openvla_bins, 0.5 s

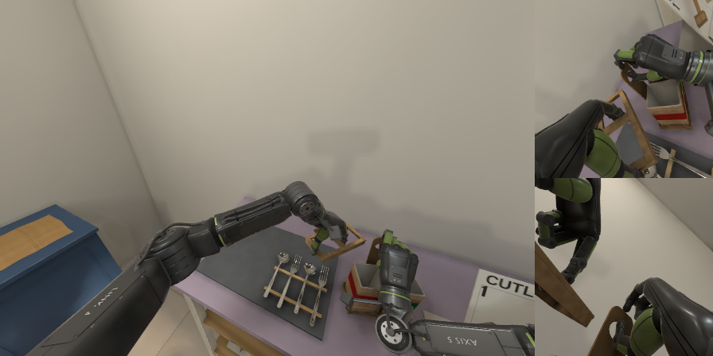R 342 180 538, 40 -29 87, 2 -95 -32, 7, tips 18 30 108, 18 61 108, 6 45 63, -10 43 56, -22 42 51. L 182 201 549, 2 87 49, -91 22 -35, 88, tips 15 4 124, 23 -100 126, 7 -99 126, -10 -43 56, -22 -42 51. Camera 631, 0 -86 -51

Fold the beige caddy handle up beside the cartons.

128 128 127 129 127 128 0 127 125 129 127 132 129 128 128 128 128 128 128 128 128 128 147 130 126 127 128 127 193 128 128 128 128 128 128 128 128 128 128 128 128 128 128 128
